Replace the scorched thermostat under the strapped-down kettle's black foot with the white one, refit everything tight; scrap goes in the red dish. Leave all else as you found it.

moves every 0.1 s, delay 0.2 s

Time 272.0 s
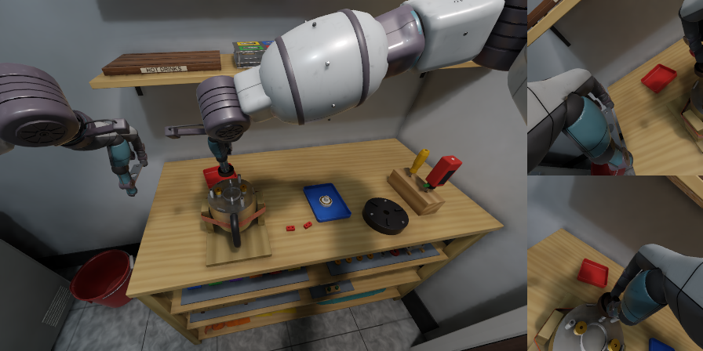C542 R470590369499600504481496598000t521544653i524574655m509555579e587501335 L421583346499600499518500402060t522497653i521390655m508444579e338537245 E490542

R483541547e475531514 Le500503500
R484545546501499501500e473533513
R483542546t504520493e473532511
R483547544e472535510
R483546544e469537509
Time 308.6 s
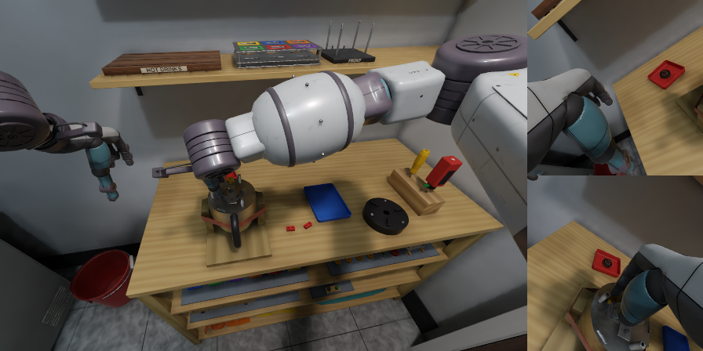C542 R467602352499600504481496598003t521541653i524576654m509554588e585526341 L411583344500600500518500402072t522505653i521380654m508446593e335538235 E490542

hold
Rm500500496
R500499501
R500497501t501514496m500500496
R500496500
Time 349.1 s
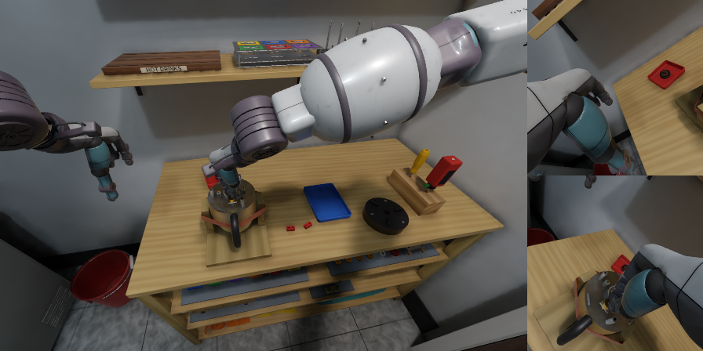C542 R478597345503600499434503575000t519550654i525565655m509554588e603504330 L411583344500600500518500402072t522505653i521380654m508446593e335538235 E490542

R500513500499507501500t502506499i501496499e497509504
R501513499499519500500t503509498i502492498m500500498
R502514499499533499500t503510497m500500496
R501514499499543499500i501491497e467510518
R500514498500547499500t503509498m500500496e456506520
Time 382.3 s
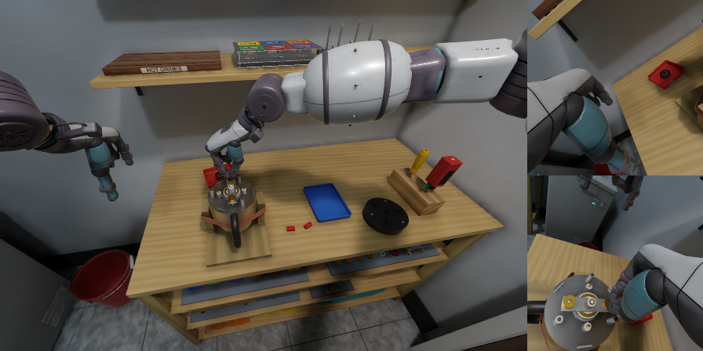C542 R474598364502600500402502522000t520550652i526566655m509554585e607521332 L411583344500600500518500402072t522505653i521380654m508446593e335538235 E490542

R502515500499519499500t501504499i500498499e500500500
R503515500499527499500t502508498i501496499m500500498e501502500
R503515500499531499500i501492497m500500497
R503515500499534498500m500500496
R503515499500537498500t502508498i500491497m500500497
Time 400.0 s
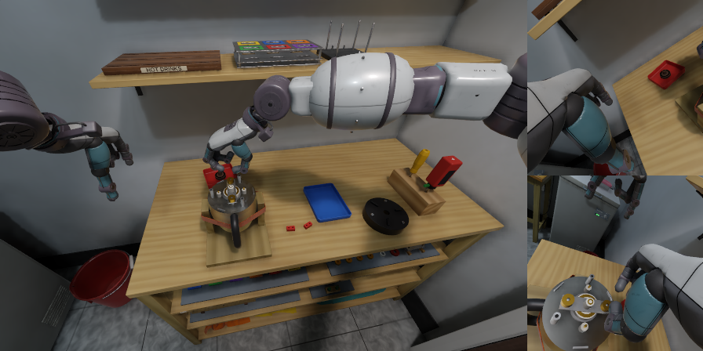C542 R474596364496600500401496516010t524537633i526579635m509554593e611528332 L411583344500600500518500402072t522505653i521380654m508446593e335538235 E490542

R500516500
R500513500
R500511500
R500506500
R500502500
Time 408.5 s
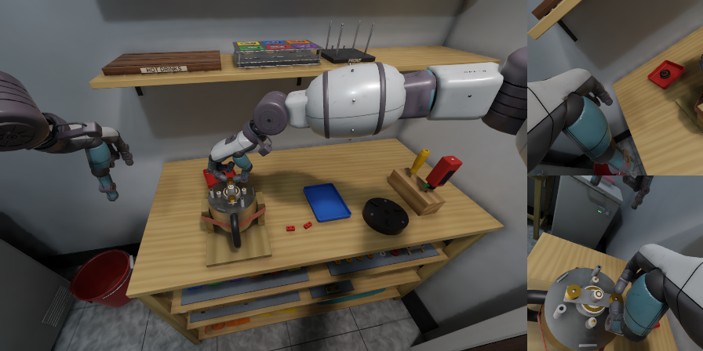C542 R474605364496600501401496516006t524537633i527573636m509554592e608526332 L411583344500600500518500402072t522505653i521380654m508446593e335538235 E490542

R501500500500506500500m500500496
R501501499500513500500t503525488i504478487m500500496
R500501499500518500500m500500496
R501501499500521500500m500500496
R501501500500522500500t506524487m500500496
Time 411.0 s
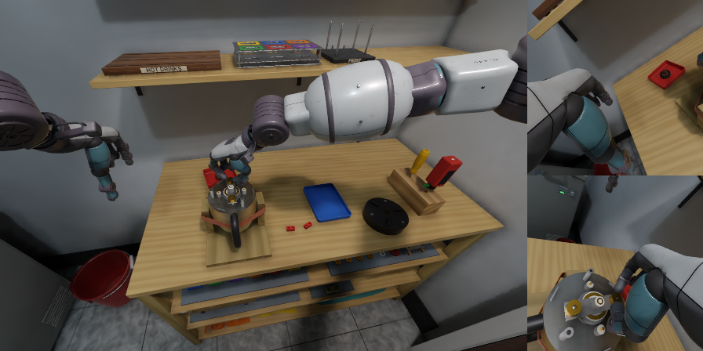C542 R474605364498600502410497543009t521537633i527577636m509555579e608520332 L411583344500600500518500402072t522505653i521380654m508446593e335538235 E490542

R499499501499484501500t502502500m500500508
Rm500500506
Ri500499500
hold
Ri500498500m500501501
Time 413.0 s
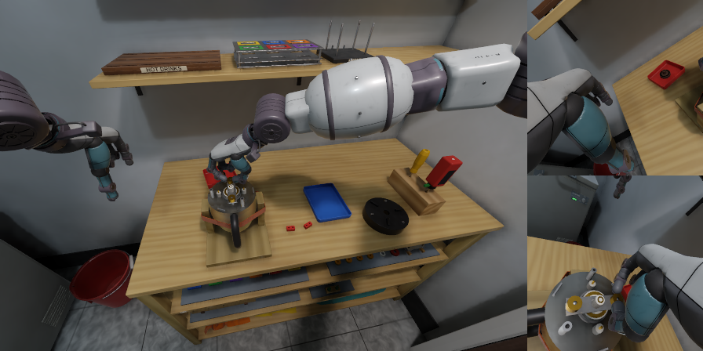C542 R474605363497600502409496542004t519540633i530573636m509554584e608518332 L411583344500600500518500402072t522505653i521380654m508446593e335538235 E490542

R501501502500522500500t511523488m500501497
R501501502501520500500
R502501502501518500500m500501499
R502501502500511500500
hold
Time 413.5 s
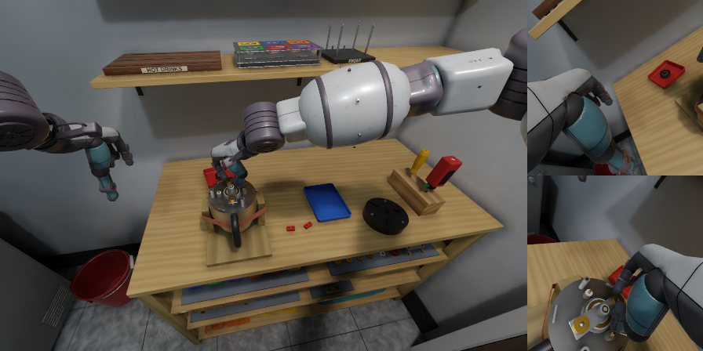C542 R474605363497600503430496572004t518540633i528574636m509555579e605520333 L411583344500600500518500402072t522505653i521380654m508446593e335538235 E490542

hold
R503501502500498499500t510518491i502483489
R503501503500494499500t503506498i500494497
R503501503500491499500t500499500i501500500
R503501502500490500500i501501500e505496497
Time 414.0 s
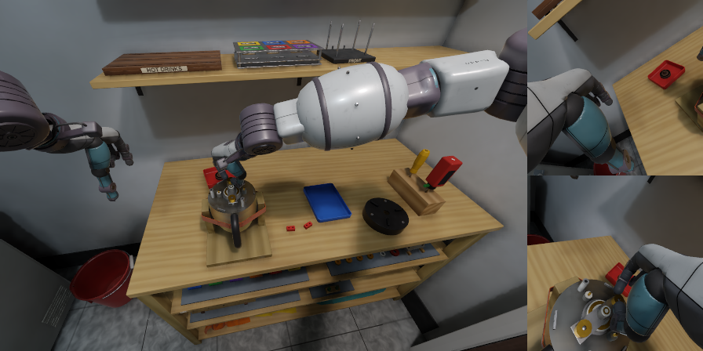C542 R474605363498600503433496574005t518540633i527574636m509555579e605521334 L411583344500600500518500402072t522505653i521380654m508446593e335538235 E490542

R502501502500484500500t499499500
R501501502499477500500t499498500i500501500
R500500501499474500500t499496500i500503500e502490497
R499500501500473501500t502496500i499507499m500499504
R498499500500473501500t504498500m500500507
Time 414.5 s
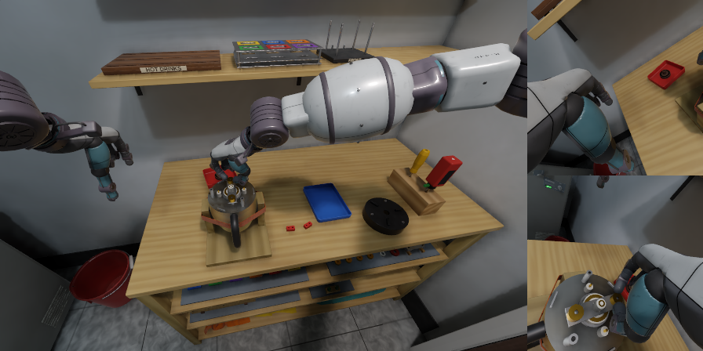C542 R475605364498600502414497552007t518538633i528575636m509555579e607518332 L411583344500600500518500402072t522505653i521380654m508446593e335538235 E490542

R499500501499475501500t505500500i499503499m500501509
R499499501499484501500t504501500i499499500m500500508
Rm500499506
R499499500500499500500t502501500m500499505
hold
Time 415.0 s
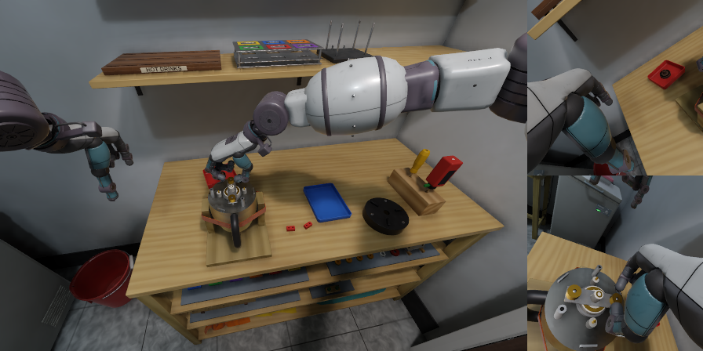C542 R474605364497600501401496516012t523536633i526581635m509555589e607520332 L411583344500600500518500402072t522505653i521380654m508446593e335538235 E490542

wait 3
R500501500
R500501500
hold
hold
R501501501t500499500i500497500
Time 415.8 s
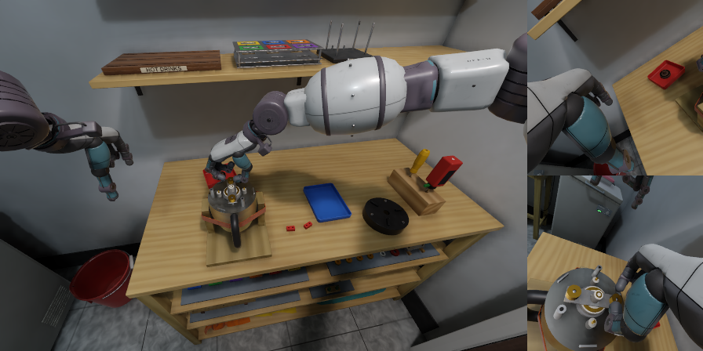C542 R474605364497600501401497516010t524537633i526580635m509554593e607521332 L411583344500600500518500402072t522505653i521380654m508446593e335538235 E490542

R501501501500502500500i501495500
R501501500500507500500i501495500e500488498
R501500499500513500500i501495500
R500499499500518500500i500499500
R500500499500521500500t501506498i501495497m500500499
R501500499500522500500t501514495i502488493m500500496
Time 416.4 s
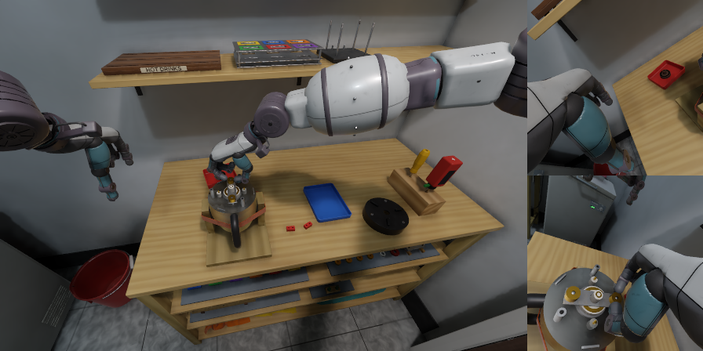C542 R475605364497600501403497526009t524536633i527575636m509554593e607517332 L411583344500600500518500402072t522505653i521380654m508446593e335538235 E490542

R501500499501522500500t503521491i504481489
R501500499501522500500t503521490i504480488m500500496
R501500500501521500500t505522489i505478487m500500496e496505503
R501500501500520500500t506522489m500500496
R502501501500518500500m500500496
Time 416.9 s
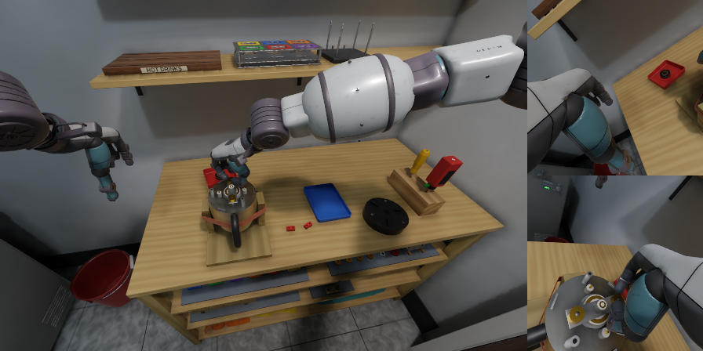C542 R475605364497600502420496560005t521539632i527574635m509555589e606515332 L411583344500600500518500402072t522505653i521380654m508446593e335538235 E490542

R502501501500511500500m500500496
R502501501500505499500
Rt510523488m500500496
R503501502
R503501502500500500500t508518492i503483490
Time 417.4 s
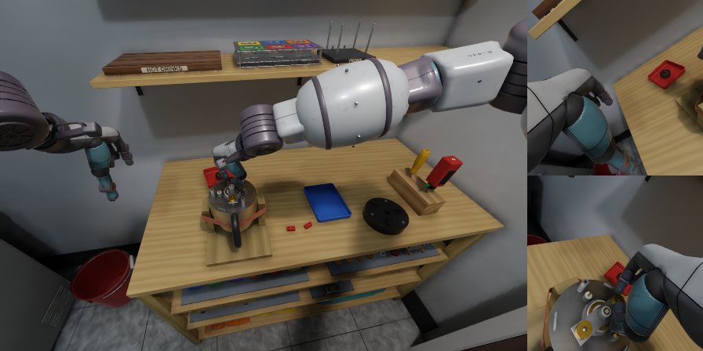C542 R474605363498600503436496577005t518539633i527574636m509555582e603517333 L411583344500600500518500402072t522505653i521380654m508446593e335538235 E490542

R503501502500497500500t503506498i501494497m500500501
R504501503500494500500t500499500i500501500m500500502
R504501503499492500500
R503501502499490500500t499498500i500501500e503495497
R501501501500483500500i500501500
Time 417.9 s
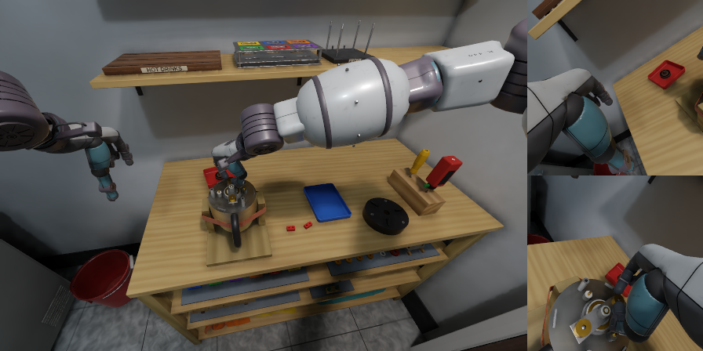C542 R475605364498600503432496573005t519539633i527574636m509555581e604517333 L411583344500600500518500402072t522505653i521380654m508446593e335538235 E490542

R500500501500477500500t500496500i500503500
R500500500499474500500t500497500i499504500
R499499501499474500500t500499500i499504500
R499500501500475500500t502501500m500500504
R499500501500476501500t504501500m500500507e504524503
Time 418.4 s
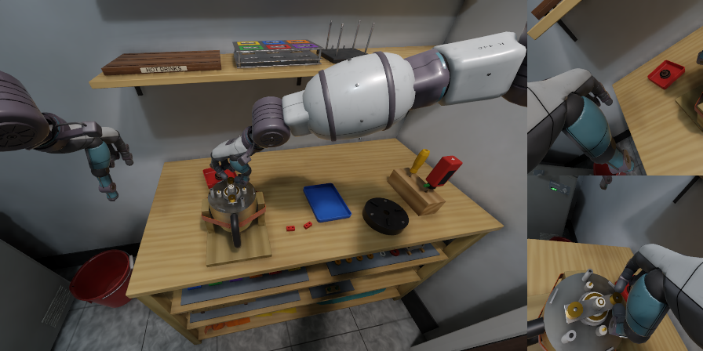C542 R475605364498600502412497548010t518536633i526578636m509555582e606513331 L411583344500600500518500402072t522505653i521380654m508446593e335538235 E490542

R499500501499483501500t505501500m500500508
R500500501499492501500m500500507
hold
Rt501500500
hold
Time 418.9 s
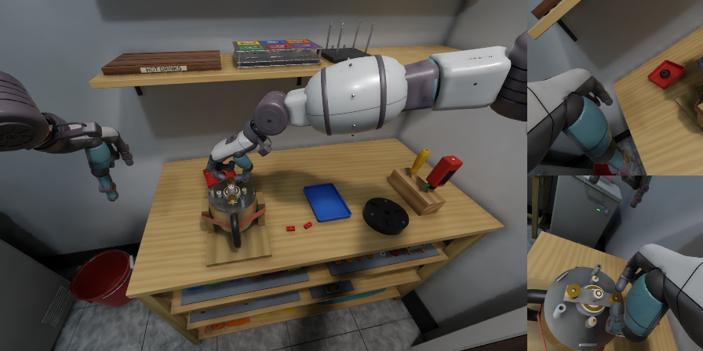C542 R474605364497600501401497517011t523536633i526580636m509554590e607520332 L411583344500600500518500402072t522505653i521380654m508446593e335538235 E490542

Rm499500501
hold
R500497500
R500494499
R500490499
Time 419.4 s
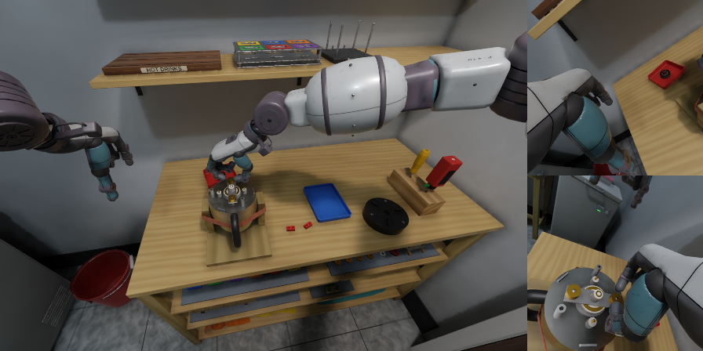C542 R474605364497600501401497517011t524536633i526580636m508554593e607520332 L411583344500600500518500402072t522505653i521380654m508446593e335538235 E490542

R500489500
R500489500
R500491500
hold
hold
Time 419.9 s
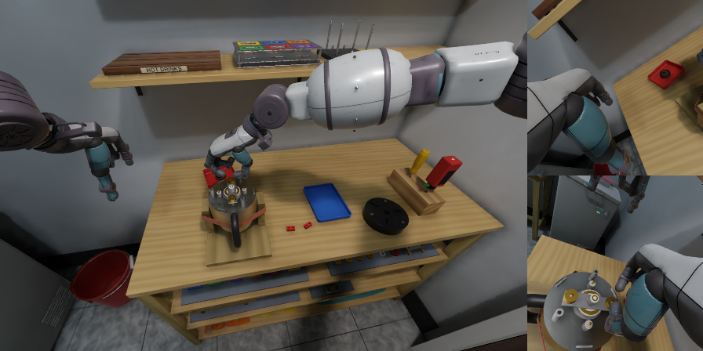C542 R474600364497600501401497517011t524536633i526580636m508554593e608519332 L411583344500600500518500402072t522505653i521380654m508446593e335538235 E490542

hold
R501500497500509500500
R502500493500519500500
R502499490500524500500e501482496
R502500489500525500500e501493498
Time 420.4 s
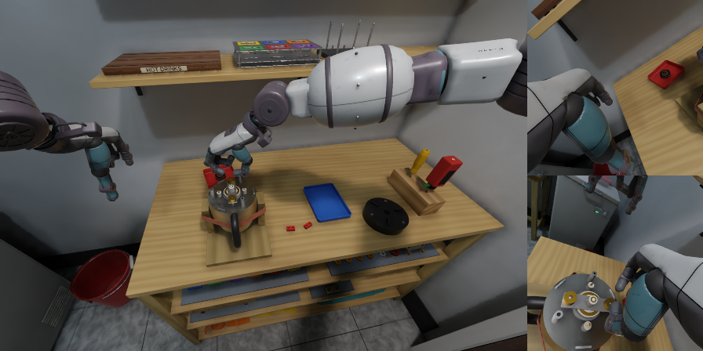C542 R475599363497600501402497521011t524537633i526580636m508554593e608517331 L411583344500600500518500402072t522505653i521380654m508446593e335538235 E490542

R502501490500526499500
R502499490500529500500
R502500488501532500500
R502500486501536500500e483504509
R502500485500540499500e473499513
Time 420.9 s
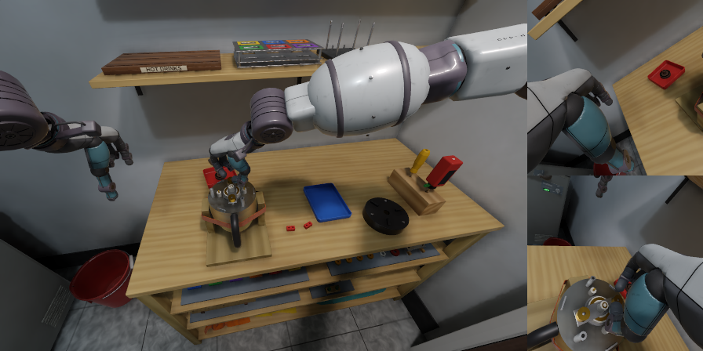C542 R476599358498600501422497563011t524536633i526580636m508554593e608512330 L411583344500600500518500402072t522505653i521380654m508446593e335538235 E490542

R502500484500542499500e461495515
R502500483500543499500e454495517 Le501499501
R502500484501542498500e449497517
R504504484500541498500e448500515
R502499486500537498500
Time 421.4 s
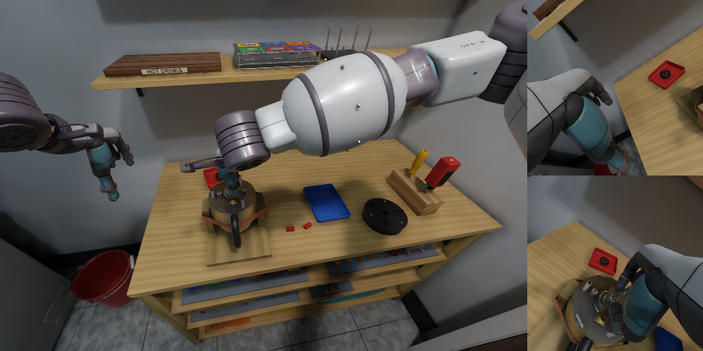C542 R477599352497600503481496598011t524537633i526580636m508554593e594513336 L411583345500600501518501402072t522505653i521380654m508446593e335538235 E490542

R502503488499529498500
R502506491499519498500
R501504496499509498500
hold
hold
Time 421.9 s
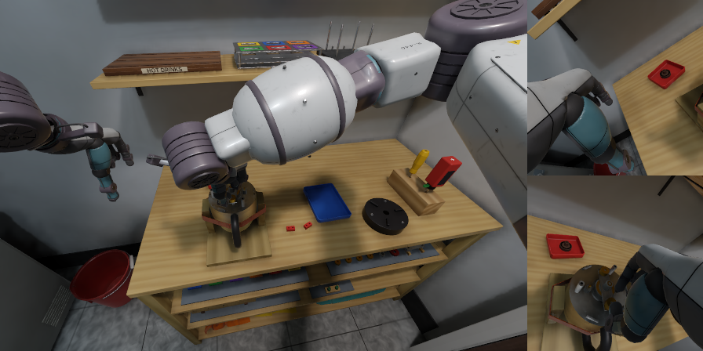C542 R479600345500600504538496593011t524537633i526580636m508554593e576515342 L411584345500600500518500402072t522505653i521380654m508446593e335538235 E490542

hold
hold
R500505499
R500510499500501500500
R500513499e496506502
R500511500e496502501
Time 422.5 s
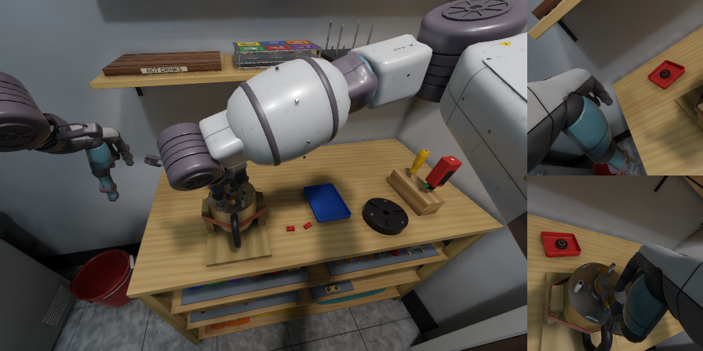C542 R479601345501600503540497592011t524537633i526580636m508554593e574516342 L411584345500600500518500402072t522505653i521380654m508446593e335538235 E490542

R501507500e497502500
hold
hold
hold
Rt500501500i500497499
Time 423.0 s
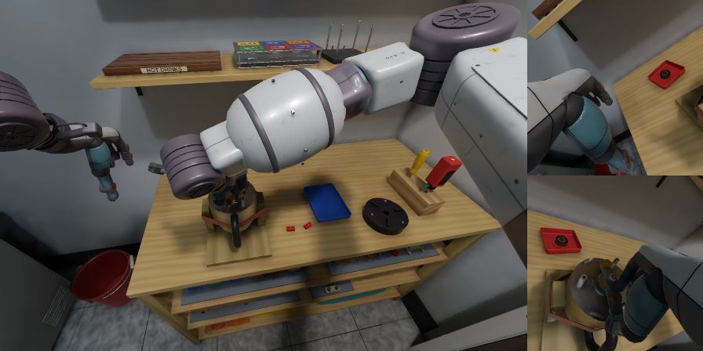C542 R479606345502600503541496591011t524537633i526580636m508554593e573518342 L411584345500600500518500402072t522505653i521380654m508446593e335538235 E490542

Rt501504500i501494499
hold
Ri500499500
Rt500498500i500499499
Rt501506497i502491496m500500498
Rt502515492i504483491m501499496
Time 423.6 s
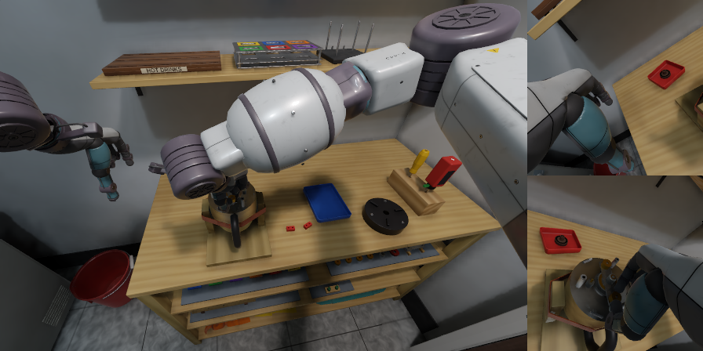C542 R479606345501600503541497591006t524539633i526577636m508554593e573518342 L411584345500600500518500402072t522505653i521380654m508446593e335538235 E490542

Rt503521489i505478487
R499500499500501500500i503479488m500500496
R499500499500507500500t502522490i503478488m500500496
R499500499500513500500m500500496e484493501
R498501499500518500500t503521489i503478487m500500496e474479499
R498501499500521499500m500500496e468473497
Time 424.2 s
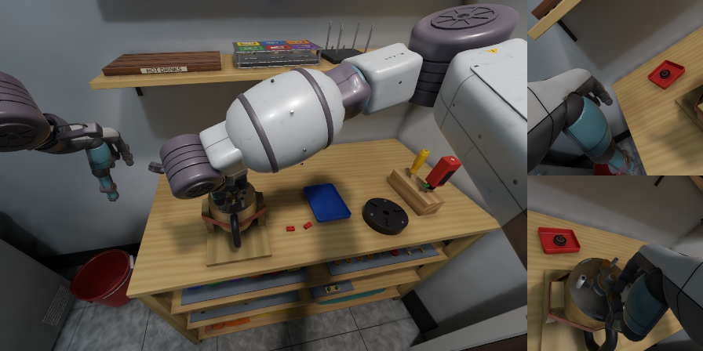C542 R479606345501600503544497590004t525541632i528575635m509554587e572518342 L411584345500600500518500402072t522505653i521380654m508446593e335538235 E490542

R498501499500523499500e470477497
R499501499500523500500m500500496e473479497
R499501499500523500500e475484497
R499501499500522499500e475481495 Le500498500
R499501499500521499500t509521489m500502499e479487496
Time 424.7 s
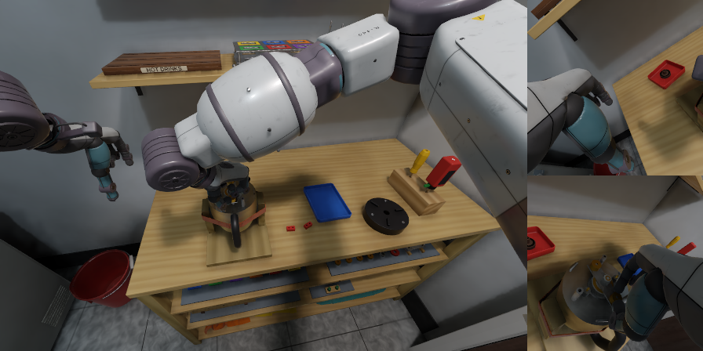C542 R479605344502600503573497568003t520542632i527575635m509554582e559507341 L411583344500600500518500402072t522505653i521380654m508446593e335538235 E490542

R499501499500518499500
R499501498499512500500
R500501498
hold
Rt512521489m500500499
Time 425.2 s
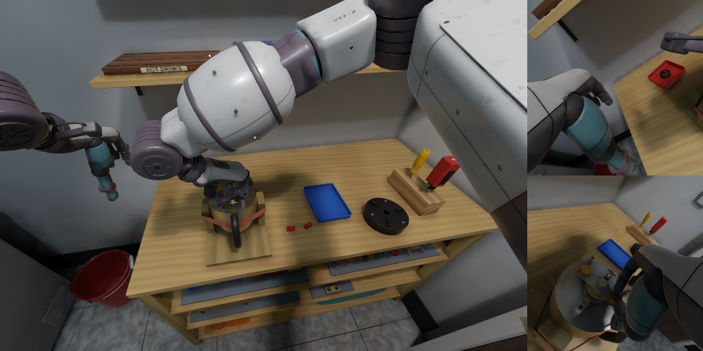C542 R479605344504600502591496542003t518542632i528575635m509556579e551503339 L411583344500600500518500402072t522505653i521380654m508446593e335537235 E490542

R500501498500500500500t509516492i502483491
R500501498500497500500t503506498i500494498m501500500
R500500497500494500500t500499500i501500500m500500501
R500500498500492500500i501501500
R500501499500489500500t499498500
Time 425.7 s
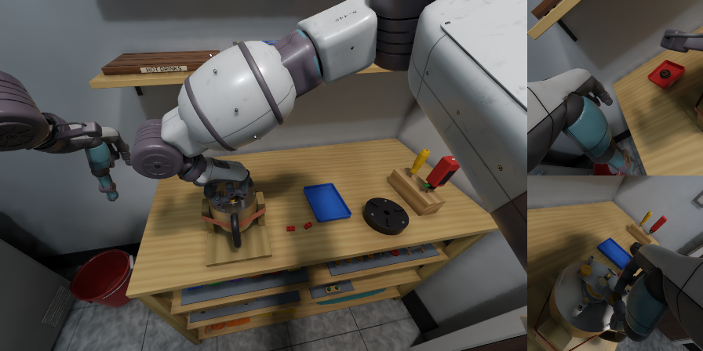C542 R479605344503600501590497544003t519542632i527575635m509556578e552502340 L411583344500600500518500402072t522505653i521380654m508446593e335537235 E490542

R500501500500483500500t499498500i500501500
R501500500500477500500t500496500i500503500e512491497
R501500500500474500500t500497500i500504500
R501500501501473501500
R500500501500472501500i500501500e522491496
